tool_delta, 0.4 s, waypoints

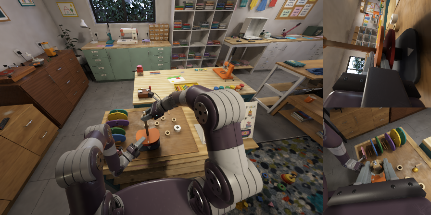R -100 476 424, -76 65 9, 11 0 99, 36. L -125 678 383, 59 0 81, 0 100 0, 20. Base. Camera 783, 0 69 72, 100 0 0

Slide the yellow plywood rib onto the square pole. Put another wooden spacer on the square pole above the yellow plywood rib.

R423499564500500500464 L502493445497500491510
